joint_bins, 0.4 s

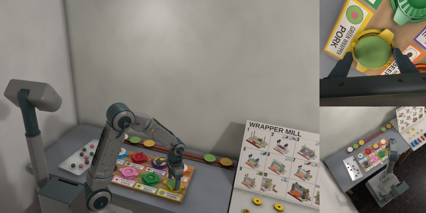R joints 40 14 -3 122 1 45 6, 353 -272 47, 0 0 -100, 76 65 0, 81. Torso joints 481. Base. Camera -743 -559 1071, 84 29 -46, 34 -94 3

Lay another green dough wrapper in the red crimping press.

126 122 128 124 127 138 130 188 128 128 128 128
